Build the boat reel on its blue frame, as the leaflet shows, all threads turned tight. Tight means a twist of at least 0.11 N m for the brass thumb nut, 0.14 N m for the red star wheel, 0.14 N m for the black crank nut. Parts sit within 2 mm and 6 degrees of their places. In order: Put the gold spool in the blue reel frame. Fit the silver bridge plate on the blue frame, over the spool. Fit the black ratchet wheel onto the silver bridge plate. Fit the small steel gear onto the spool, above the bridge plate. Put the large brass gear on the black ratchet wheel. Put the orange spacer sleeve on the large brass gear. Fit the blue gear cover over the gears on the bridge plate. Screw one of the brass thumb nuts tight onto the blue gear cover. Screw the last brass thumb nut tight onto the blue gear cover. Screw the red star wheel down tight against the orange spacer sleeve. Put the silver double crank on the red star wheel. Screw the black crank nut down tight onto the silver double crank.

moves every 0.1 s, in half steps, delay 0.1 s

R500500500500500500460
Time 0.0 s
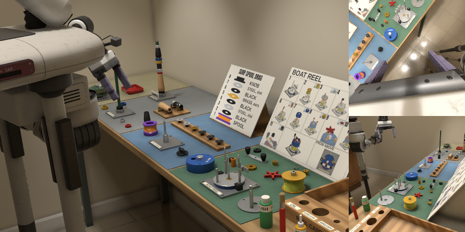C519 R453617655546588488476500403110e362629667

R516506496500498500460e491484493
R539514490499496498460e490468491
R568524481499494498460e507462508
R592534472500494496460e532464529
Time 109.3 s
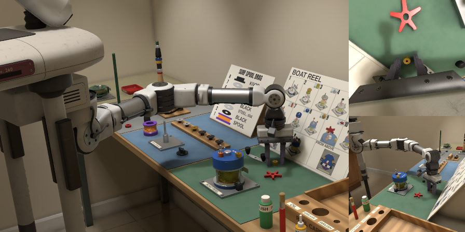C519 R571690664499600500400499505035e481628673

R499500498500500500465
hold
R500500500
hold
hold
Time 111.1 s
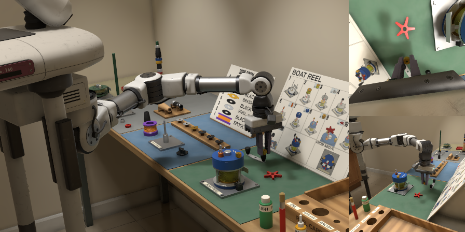C519 R559676658500600500410500457016e471619679

R463470482500462500500e473490514
R463472482500460500500
R463474480500460500500
R461472482500460500500
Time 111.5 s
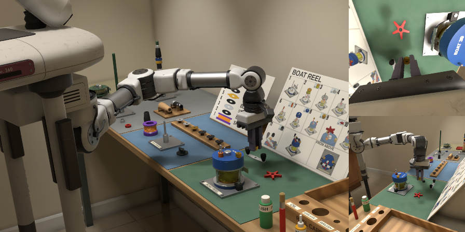C519 R552670655500600500425500434016e466617682

R461474480498462501500
R463474482498460501500
R463474482500460500500
R461474480500460500500
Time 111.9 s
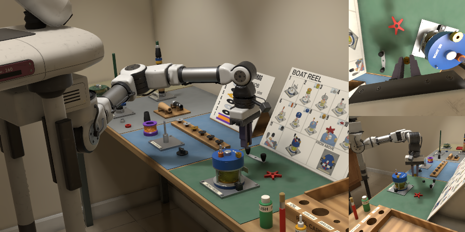C519 R544665651500600499445500416016e461613684

R460476479500462500500
R461478480498462501500
R461478480500460500500
R459480481501460502500
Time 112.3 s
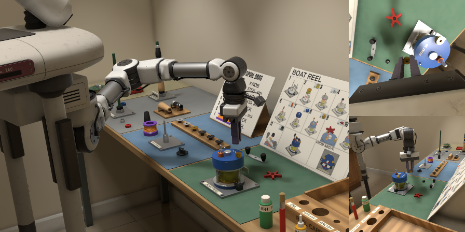C519 R537661647500600499466499406016e456610685

R460482479501462502500
R463488480498466501500
R474504486498474501500
R485516493500484500500
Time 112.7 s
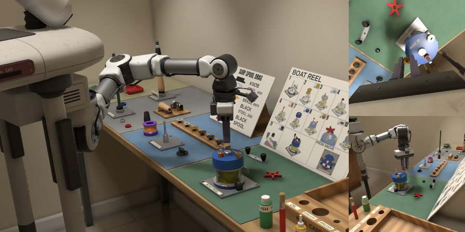C519 R529658643500600499492499400016e450606686

R495516498
hold
hold
hold
hold
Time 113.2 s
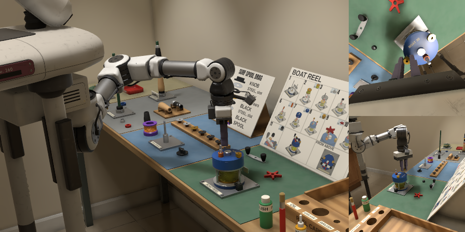C519 R528660643500600499495499400016e450606686

R500502500
hold
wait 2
R502504499
R502510499498500501500
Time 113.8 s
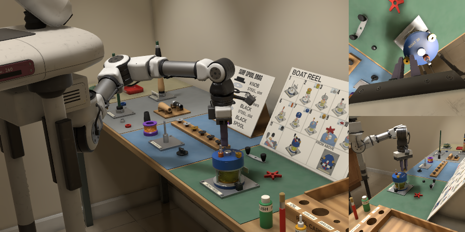C519 R528660643500600499495499400016e450607687

R502514499
R500514500
R500512500
R500512500
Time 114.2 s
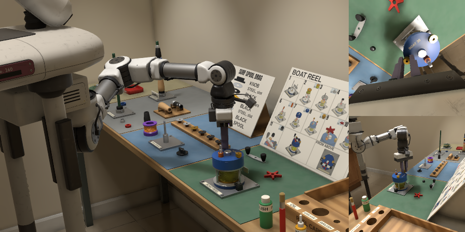C519 R528662643499600499495499400016e450608687

hold
hold
R500504500499542498500
R500504500499584498500
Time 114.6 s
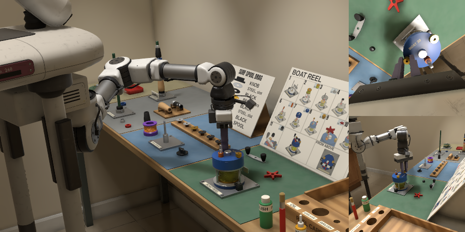C519 R528663643499600499487499401016e450609687

R500504500500610500500
R500504500498612501500
R500504500498612501500
R500504500498612501500
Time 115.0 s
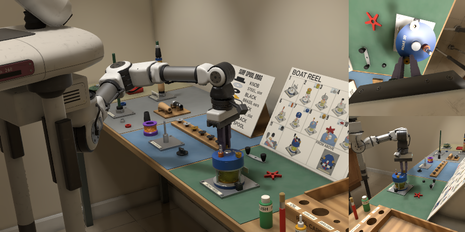C519 R528663643500600499430499429016e450612687

R500504500498614501500e507528502
R500504500498614501500
R500504500498614501500
R500504500498612501500
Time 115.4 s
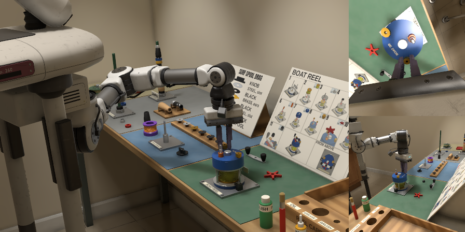C519 R528663643499600499400499498016e451617688

R500504500498612501500
R500504500498614501500e496494501
R500504500498614501500
R500504500500614500500
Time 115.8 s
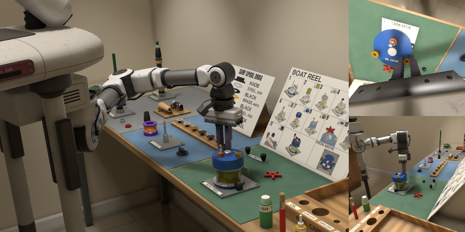C519 R528663643499600499434500575016e451617688

R501504502500612500500
R500504500498612501500
R501504502498612501500
R501504502498606501500
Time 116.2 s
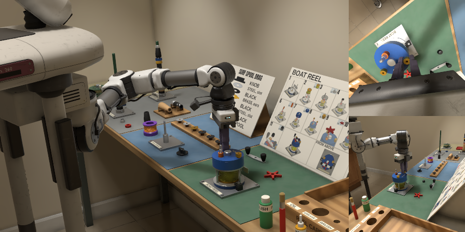C519 R528663643499600499494501600016e452620688

R500502500497570499500
R502502499500530500500
R500502500500506500500
hold
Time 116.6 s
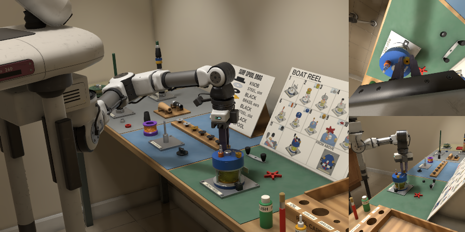C519 R528663643499600499534501594016e452622688

hold
R500502500500500500510
R500502500500500500506
hold
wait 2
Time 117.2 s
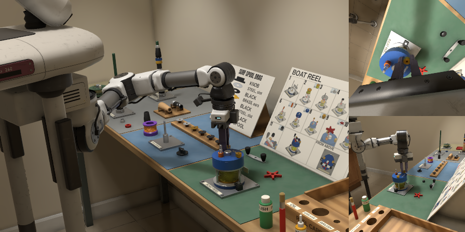C519 R528664643499600499535501594026e452622688

hold
R500500500500474500500
R501500502500430500500
R501500502500396500500
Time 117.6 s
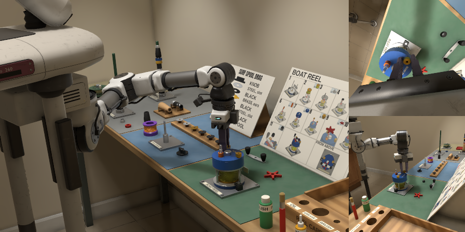C519 R528664643499600499530501595022e452622688

R500500500500382500500
R499500498500380500500
R500500500503380501500
R500500500503380501500
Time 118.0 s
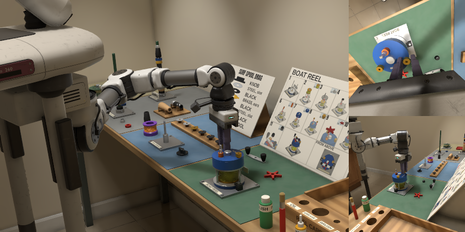C519 R528664643499600498456501590022e451618688

R500500500500380500500
R500498500500380500500
R500500500500380500500
R502500499500380500500
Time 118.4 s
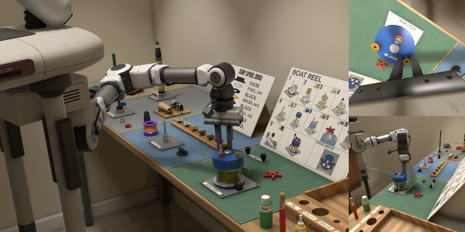C519 R528664643499600499404500529022e450614688

R500500500500380500500
R500498500501380502500
R500500500503380501500
R500500500502380499500
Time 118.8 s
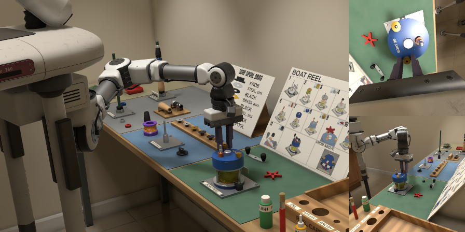C519 R528664643499600498414498450022e450608687

R500500500502380499500
R501498502500380500500
R500498500500380500500
R500500500500380500500
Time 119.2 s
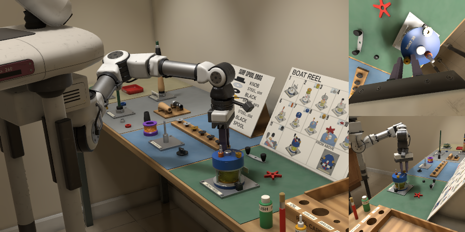C519 R528664643499600499478499402022e449602686

R500500500500380500500e497494499
R500500500503380501500e501504502
R500500500503380501500
R500500500502380499500e500502500
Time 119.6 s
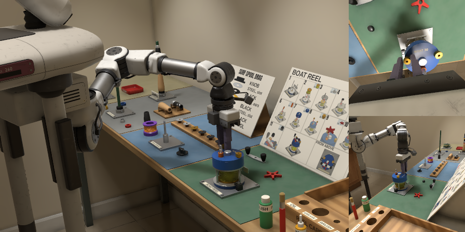C519 R528664643500600498557499418022e448599685

R500498500500380500500
R500500500500380500500e499504503
R500500500501380502500e503502501
R499500498500380500500
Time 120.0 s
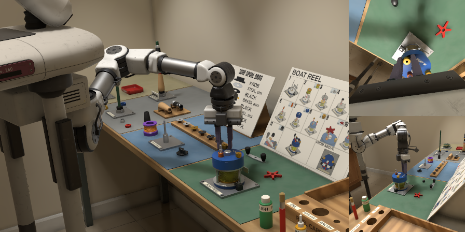C519 R528663643500600499599500486022e448598684

R501500502502380499500
R499498503503406501500
R499500498501448502500
hold
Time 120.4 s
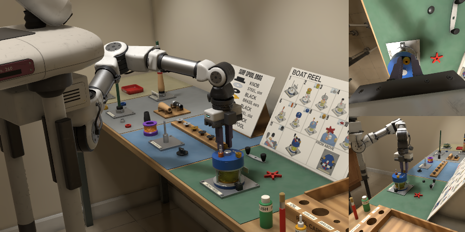C519 R528663643499600499578501562022e448594683

hold
R500500500499502498478
hold
R501500502500500500500
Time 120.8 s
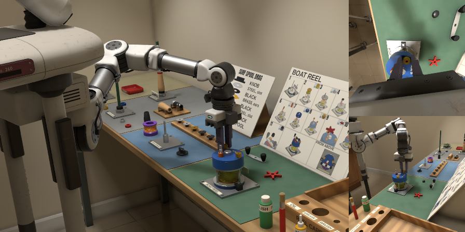C519 R528663643500600499576501564022e448594683

Re501508502
R501500502
hold
R501500502500524500500
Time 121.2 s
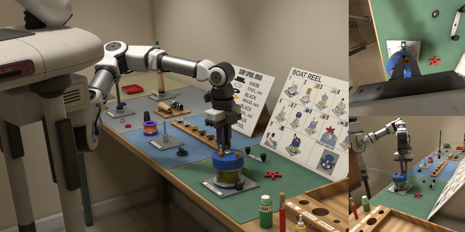C519 R528663643499600499576501565016e448595683

R500500500500568500500
R500500500500604500500
R500500500498618501500
R500500500497620499500
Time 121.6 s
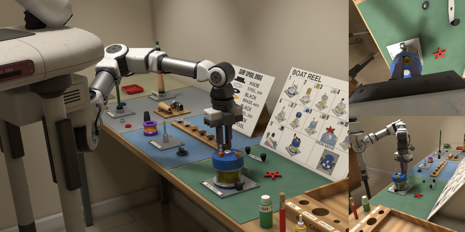C519 R528663643499600499598501521016e449600685

R500500500497620499500e502540512
R500500500500620500500
R500500500500620500500
R500500500498620501500
